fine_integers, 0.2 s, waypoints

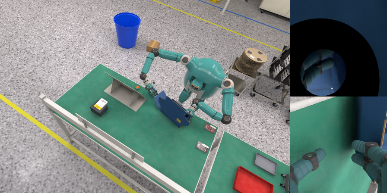R 458 -274 47, 7 80 -59, 5 59 81, 40, tips 0 -29 145, 12 28 147, -12 28 147. L 496 127 27, 77 11 -63, -4 99 13, 4, tips 0 8 145, 12 -13 145, -12 -13 145. Base. Camera 1404 208 1464, -50 -31 -81, -64 76 10
45776,-27427,4684,1286,27609,14037,3981,0,-2912,14535,1152,2785,14657,-1151,2773,14672,49551,12733,2725,282,22524,1643,429,0,815,14454,1151,-1338,14529,-1152,-1311,14531,0,0,0

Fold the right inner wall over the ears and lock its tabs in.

45892,-27288,4653,1287,27607,14003,3987,0,-2979,14534,1152,2727,14659,-1151,2753,14685,49415,12768,1694,291,22506,1759,0,0,-902,13545,1152,-270,14115,-1151,-172,14107,-2,0,0
